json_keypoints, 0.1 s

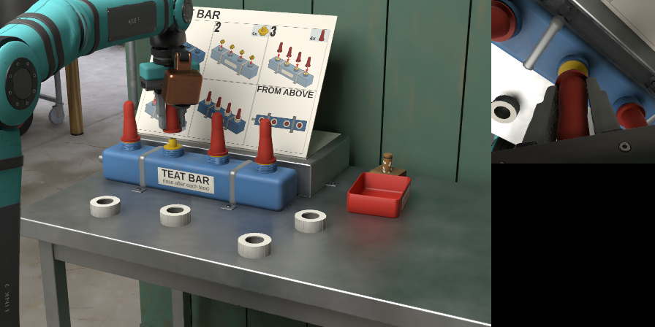R 698 139 141, 0 0 -100, 83 -55 0, 29. Camera -518 -839 583, 79 52 -32, 55 -84 -1
{"arm": {"points": [698.0, 139.5, 260.6, 677.8, 152.6, 140.6, 718.3, 125.6, 140.7]}}

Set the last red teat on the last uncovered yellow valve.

{"arm": {"points": [697.8, 139.5, 258.1, 677.7, 152.5, 138.1, 718.0, 125.7, 138.2]}}
